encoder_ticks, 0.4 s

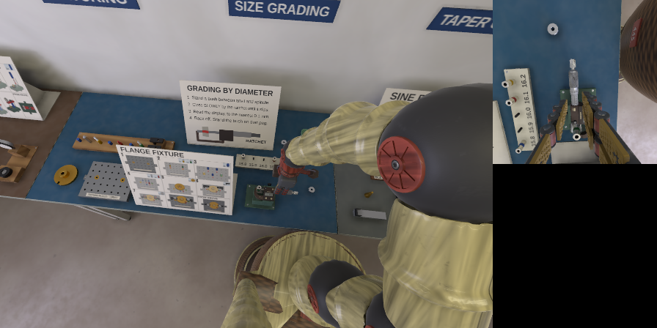R joints -26 -7 43 121 3 22 -76, 329 155 136, -1 2 -100, -99 -16 1, 26. Torso joints 272. Camera 33 209 941, 40 11 -91, 27 -96 0
1748,1971,2538,3430,2085,2302,1187,26,272

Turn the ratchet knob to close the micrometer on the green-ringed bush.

1887,1966,2553,3447,2064,2278,1067,26,272
